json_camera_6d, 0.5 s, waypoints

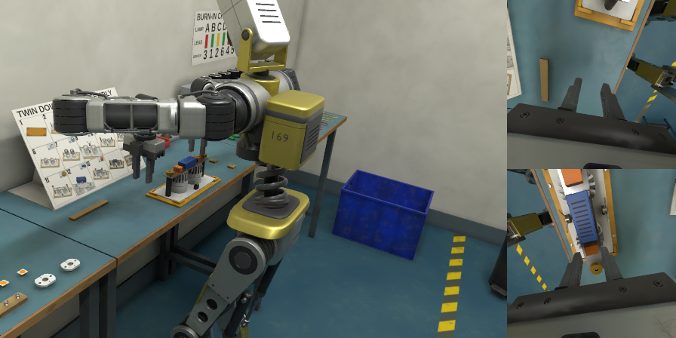R -191 -65 1621, -13 91 39, -89 -28 35, 33. L -318 22 1379, -13 92 38, 89 28 -36, 33. Base. Camera 713, 13 -91 -38
{"right": {"position": [-0.191, -0.065, 1.621], "rotation": [-0.427, 0.301, -0.853, -0.895, -0.276, 0.351], "gripper": 0.033}, "left": {"position": [-0.318, 0.022, 1.379], "rotation": [0.431, -0.292, 0.854, 0.893, 0.277, -0.355], "gripper": 0.033}, "base": [0.000, 0.000, 0.000]}

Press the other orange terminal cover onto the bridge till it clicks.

{"right": {"position": [-0.184, -0.108, 1.603], "rotation": [-0.427, 0.301, -0.853, -0.895, -0.276, 0.350], "gripper": 0.033}, "left": {"position": [-0.318, 0.022, 1.379], "rotation": [0.431, -0.292, 0.854, 0.893, 0.277, -0.356], "gripper": 0.033}, "base": [0.000, 0.000, 0.000]}
